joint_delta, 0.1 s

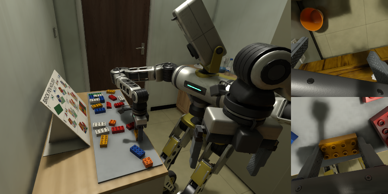R joints 79 42 -88 128 -100 91 106, 320 -120 829, 0 0 -100, -35 -94 0, 62. L joints 130 59 -103 99 -66 108 -90, 400 300 1075, 0 0 -100, -75 66 0, 110. Torso joints 329. Base. Camera 677 380 1331, -55 -71 -43, -81 59 6

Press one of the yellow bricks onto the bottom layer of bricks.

R519515519509530514482490 L500500500500500500501500 B500500500
